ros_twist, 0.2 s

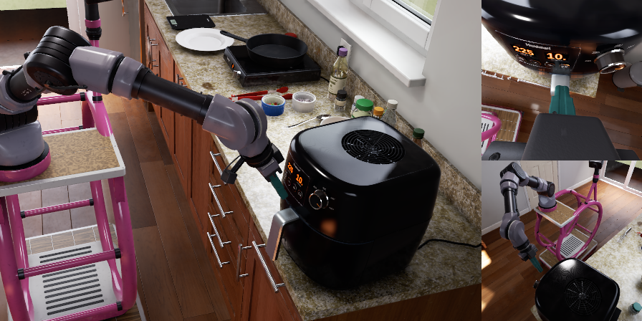R 757 469 258, -5 50 -87, 100 9 -1, 0. Camera 1650 -31 1041, -75 33 -57, 36 93 6

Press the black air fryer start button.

twist: {linear: {x: -0.008, y: -0.156, z: 0.098}, angular: {x: 0.00, y: 0.02, z: 0.00}}
gripper: {position: 0.040}
